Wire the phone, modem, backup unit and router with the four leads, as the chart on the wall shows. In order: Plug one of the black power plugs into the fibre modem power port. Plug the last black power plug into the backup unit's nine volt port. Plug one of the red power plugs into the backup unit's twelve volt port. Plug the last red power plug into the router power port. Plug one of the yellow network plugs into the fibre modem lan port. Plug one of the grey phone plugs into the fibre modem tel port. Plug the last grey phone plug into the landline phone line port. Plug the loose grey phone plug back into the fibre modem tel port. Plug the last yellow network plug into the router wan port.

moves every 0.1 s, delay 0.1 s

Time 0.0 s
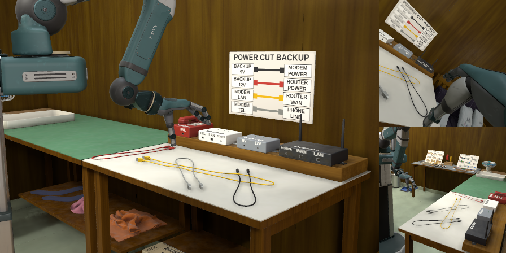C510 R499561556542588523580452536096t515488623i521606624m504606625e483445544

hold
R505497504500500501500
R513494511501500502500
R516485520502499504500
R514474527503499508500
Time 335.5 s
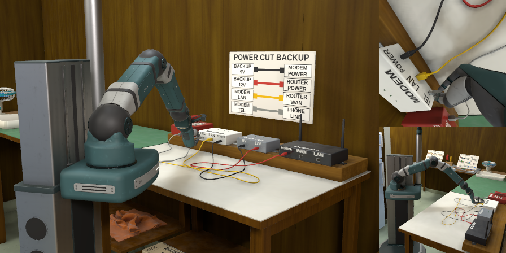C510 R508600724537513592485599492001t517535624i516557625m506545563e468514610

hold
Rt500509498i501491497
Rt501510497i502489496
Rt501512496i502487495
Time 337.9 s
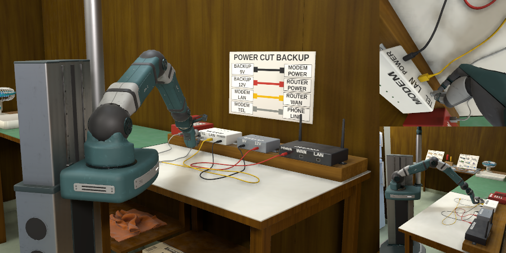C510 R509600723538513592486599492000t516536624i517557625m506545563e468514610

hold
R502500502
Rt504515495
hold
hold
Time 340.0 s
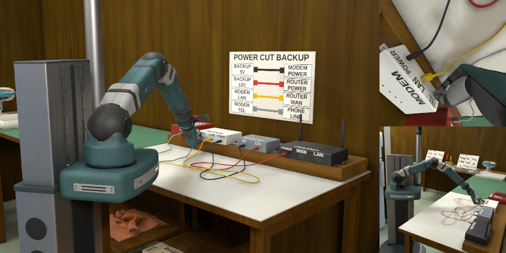C510 R511600725538514591485599491000t514538623i516557626m506545563e469516610

R501500502
R499500501t503519492i503478490
R499500501t501507498i501492498
Rt499499500i499501500
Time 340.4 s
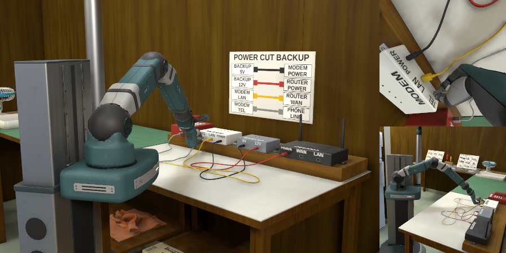C510 R511600725538514591485599492000t515538623i519557626m506545563e469516610

Rt499497500i497503500
R500500500t500495500i499505500
Rt501491500i498507499m500498503
Rt501493501m500497505
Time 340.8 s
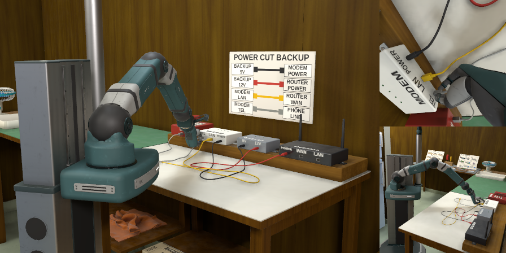C510 R511600725538513591485599492005t514534624i517562626m506545563e469516610

Rt501496501i499503500m500500506
R499500498m500500504
R496498490i500499500
R492495481500499499500m500500502
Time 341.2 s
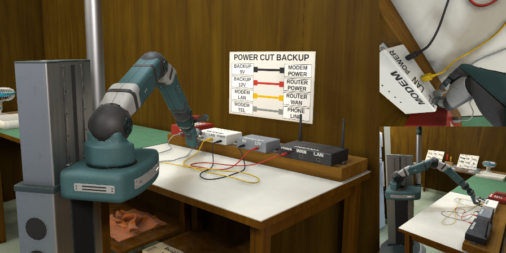C510 R511600724538514591485599492012t515528624i515567626m506543569e469514609

R486489472m500500502
R481485468500498500500m500500502
R480483469m500500502
R482484474500498500500m500500502
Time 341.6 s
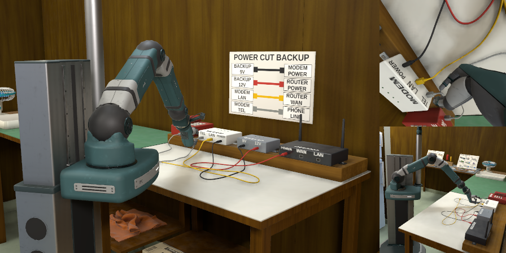C510 R504595712537513592486599492011t515528625i515566626m507543571e465501602

R487487481m500500502
R491491487
R495495493m500501502
hold
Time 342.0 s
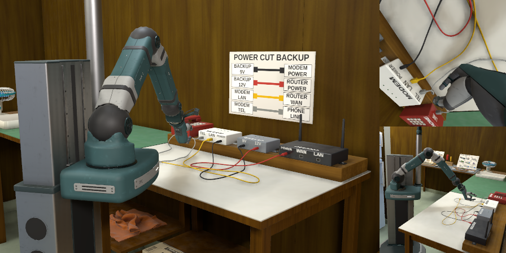C510 R499591705535513593486599492011t515528625i515566626m507543573e463495598

hold
hold
R491493491494499502500
R483487482488498504500
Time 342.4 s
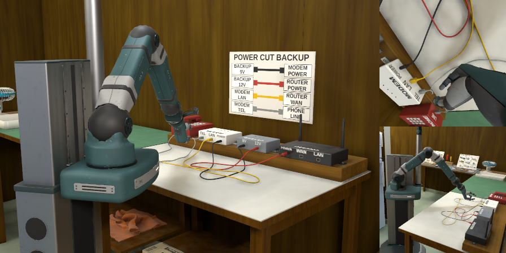C510 R498590704535516592485598488011t515528625i515566626m507544575e462494596

R480482470482499506500
R483483461477500507500
R494486452472503509500
R506491446470506509500
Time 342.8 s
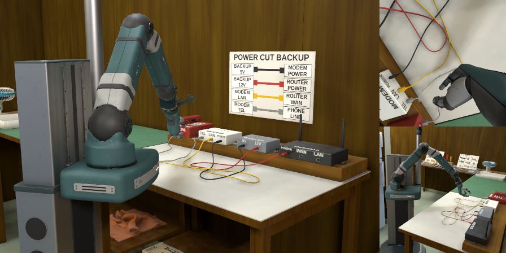C510 R491584688532546583476588460011t515528625i515566626m507544575e459485587

R517495444469508510500
R522498444469509510500
R525500443469511511500
R526502443470512512500
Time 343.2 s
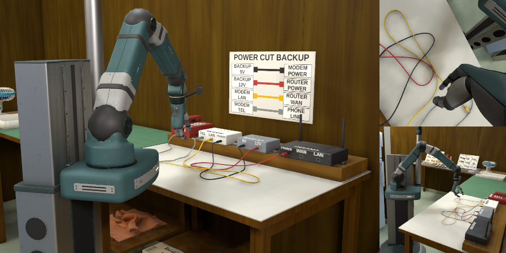C510 R499584664531580552459560432011t515528625i515566626m507544575e464484585

R528503444470512512500
R527503446472513513500
R523503454475512512500
R518503462480510510500
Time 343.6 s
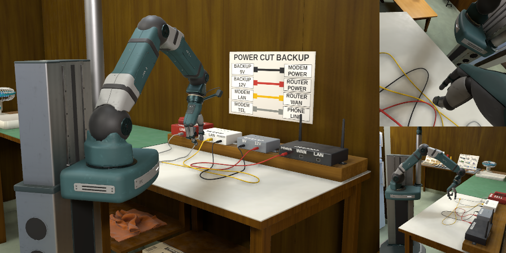C510 R510586640521597513439523424011t515528625i515566626m507544575e474490588

R513503472485508508500
R508502481490505505500
R503501490494503503500
R501500497
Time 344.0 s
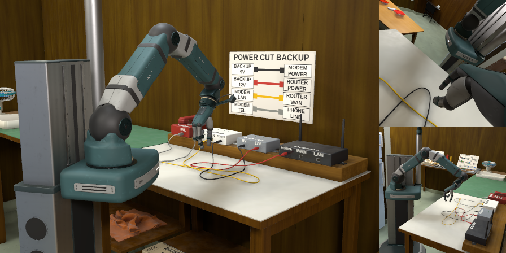C510 R514587631513599496432506427011t515528625i515566626m507544575e480495589

hold
hold
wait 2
R499500500
hold
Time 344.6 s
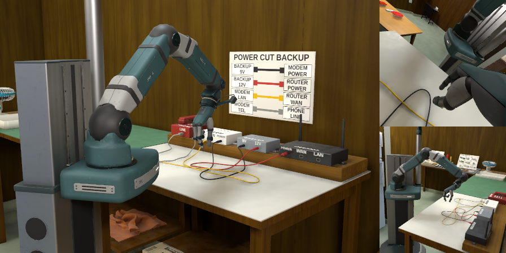C510 R514587631513599496432506427011t515528625i515566626m507544575e480495589

hold
hold
R500500500 B498500497
B494500488
B487500475
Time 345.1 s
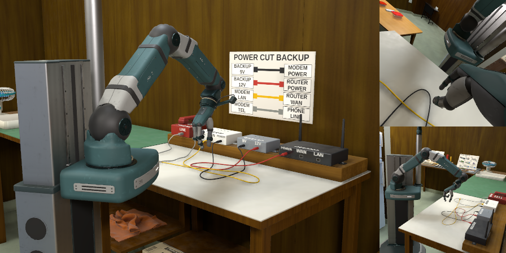C510 R514587630513599495431506428011t515528625i515566626m507544575e480495589

B480501462
R500499499 B473501450
B468502440
B464502431
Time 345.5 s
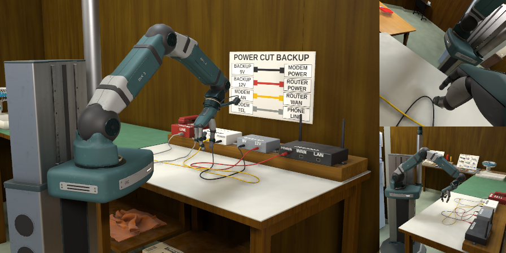C510 R515587621512599494422506438011t515528625i515566626m507544575e476495585

R501500499 B461503425
B459503422
B458503421
B458503423
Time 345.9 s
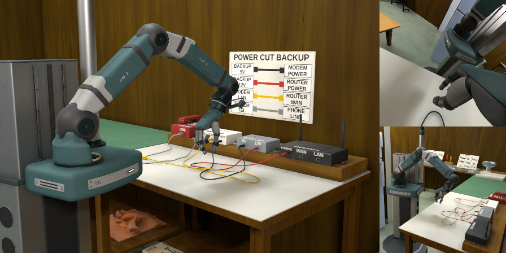C510 R516587606510599491410505457011t515528625i515566626m507544575e469495580

B460503426
B464502433
B469502442
R500500501 B474501451
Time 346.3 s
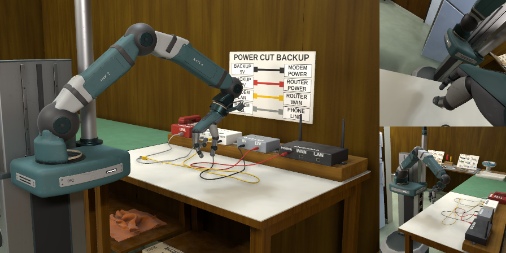C510 R513587593508599490403506476011t515528625i515566626m507544575e462495576

B480501462
B487501476
R500500500 B494501489
R500500501 B493500503
